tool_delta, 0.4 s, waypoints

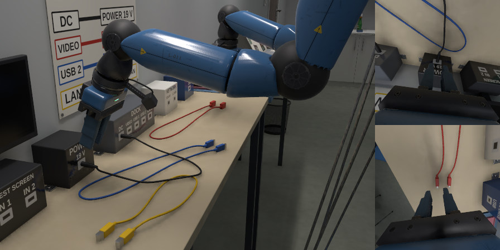R 130 301 1316, -3 100 3, -92 -4 39, 30. L -201 291 756, -36 92 12, -32 0 -95, 22. Base. Camera 389, 0 33 95, 100 0 0

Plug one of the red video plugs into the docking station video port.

R489500507504501518500 L500500500500499500500 B500500500
